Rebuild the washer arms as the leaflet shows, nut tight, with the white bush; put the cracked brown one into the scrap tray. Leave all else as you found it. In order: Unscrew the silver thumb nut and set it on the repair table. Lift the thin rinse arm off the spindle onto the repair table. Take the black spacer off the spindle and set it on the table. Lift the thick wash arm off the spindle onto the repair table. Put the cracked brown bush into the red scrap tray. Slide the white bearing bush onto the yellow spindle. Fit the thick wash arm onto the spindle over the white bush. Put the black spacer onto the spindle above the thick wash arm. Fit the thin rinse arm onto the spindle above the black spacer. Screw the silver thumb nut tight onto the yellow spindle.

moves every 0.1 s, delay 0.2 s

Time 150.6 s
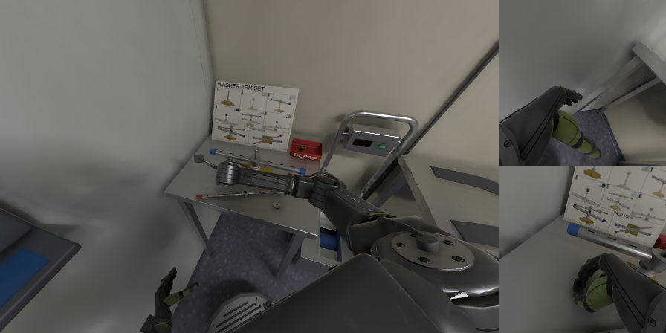C545 R467634366460591512530500595029t515525624i524569625m506568625r490540566l478539560e554598321 L439680285548540578588477458096t515512623i521394624m504394625r487393622l472396602e448621171 E476545

Rt500503500i500496500m500496500
Rt500504500i500496500m500496500
Rt500499500i500496500m500501500
Rt500503499i500500499m500499500
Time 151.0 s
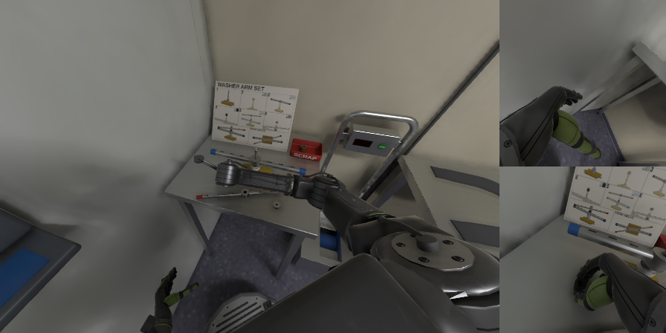C545 R467635366460591513530500595022t515528624i524565625m506565625r490540566l478539560e554598321 L439680285548540578588477458096t515512623i521394624m504394625r487393622l472396602e448621171 E476545

R500498499t500508498i500498499m500497499r500500498l501500498
R501488500t501514497i499497499m500494498r500500497
R502476500t501513497i499495499l501500497e503489507
R509464502500499500500t501510498r500500497e509483510
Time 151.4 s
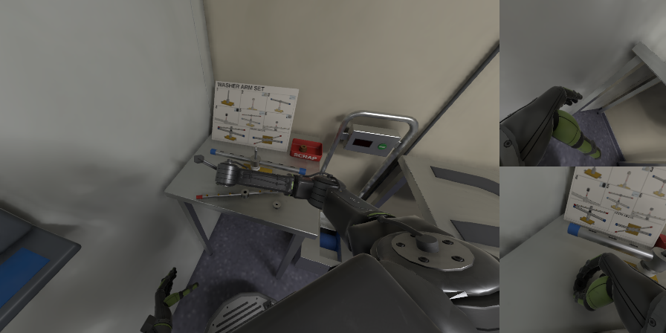C545 R467634366460591513530500595021t515529624i524564625m506564625r490540566l479539559e554598321 L439680285548540578588477458096t515512623i521394624m504394625r487393622l472396602e448621171 E476545

R517456504500498500500t500507498m500495498r500500497l501500497e515481510
R525454506500498500500e522480508
R529455506500498500500r500500497l500500498e526479506
R533458507500498500500i499496499l500500498e528478504
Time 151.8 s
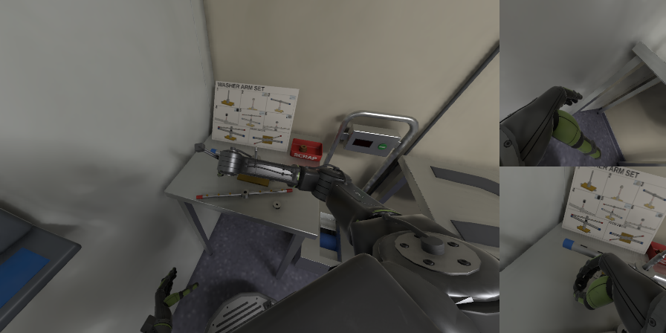C545 R471621367460591512529500596019t515530624i524564625m506564625r490540562l479539556e558592324 L439680285548540578588477458096t515512623i521394624m504394625r487393622l472396602e448621171 E476545

R535460508500497500500
R537462509500497500500r500501497l500501498
R538464509500498500500
R539470508499498500500
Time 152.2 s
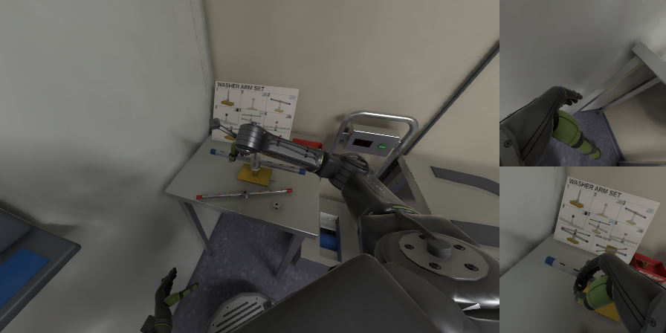C545 R485603370459591511525500597019t515529624i523564625m506564625r490540559l479539554e569583326 L439680285548540578588477458096t515512623i521394624m504394625r487393622l472396602e448621171 E476545

R537476508i500496499r500501499l500501499
R528489506500499500500
R517501504500499500500
R507504501t501508498r499501499l500501499
